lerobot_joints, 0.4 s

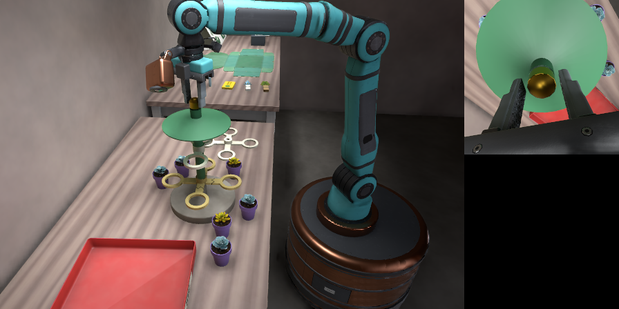R joints -7 6 78 0 97 -35, 701 80 372, 0 0 -100, -67 74 0, 41. Base. Camera 779 913 747, -18 -81 -56, -97 22 -1
{"j1.pos": -7.2, "j2.pos": 5.7, "j3.pos": 77.6, "j4.pos": -0.2, "j5.pos": 96.8, "j6.pos": -35.0, "grip.pos": 37, "forward.pos": 0.0, "left.pos": 0.0, "turn_left.pos": 0.0}

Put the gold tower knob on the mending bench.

{"j1.pos": -7.2, "j2.pos": 5.6, "j3.pos": 77.8, "j4.pos": 0.0, "j5.pos": 96.7, "j6.pos": 23.0, "grip.pos": 37, "forward.pos": 0.0, "left.pos": -0.1, "turn_left.pos": 0.0}
